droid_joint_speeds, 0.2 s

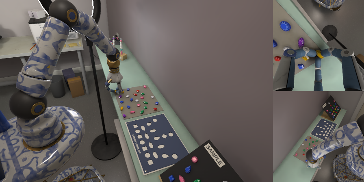R joints -16 36 -4 106 3 38 -76, 502 102 850, -1 -1 -100, 7 100 -1, 15, tips 0 -15 132, 14 8 132, -14 7 132. Torso joints 523. Base. Camera 43 -568 1467, 55 58 -60, 73 -68 1

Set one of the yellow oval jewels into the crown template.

[0.13, -0.17, 0.00, 0.12, -0.02, 0.04, -0.12, 1.00, 0.000, 0.000, 0.000, 0.000, 0.000, 0.000, 0.000, 0.000, 0.000, 0.000, 0.000, 0.000, 0.00]
